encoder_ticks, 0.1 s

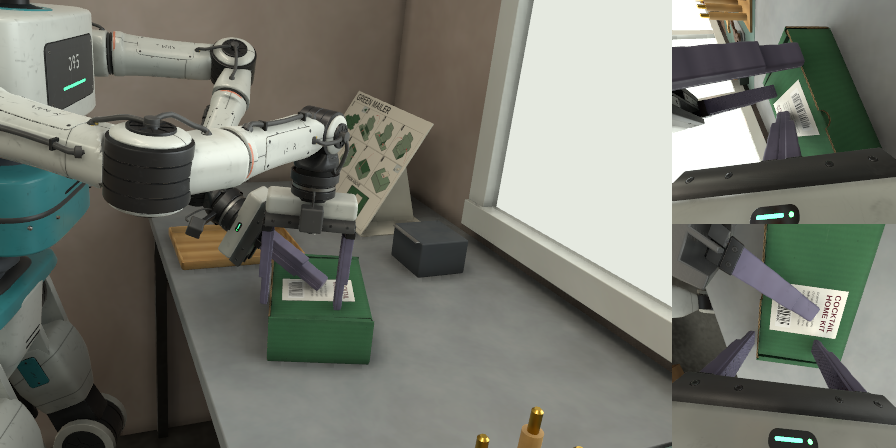R joints 83 26 -86 83 86 -91 -33, 506 -121 88, -4 0 -100, 100 -1 -4, 100. L joints 91 12 -125 110 5 -64 25, 532 -60 89, 80 -38 -46, -41 21 -89, 0. Torso joints 356. Base. Camera 472 -989 536, 8 93 -35, 99 -6 8
2996,2347,1065,2995,3024,1011,1675,100,3082,2181,627,3297,2108,1317,2328,0,356,0,0,2048

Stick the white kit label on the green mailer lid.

2990,2344,1063,2982,3028,1010,1670,100,3071,2173,624,3351,2113,1263,2337,0,356,0,0,2048
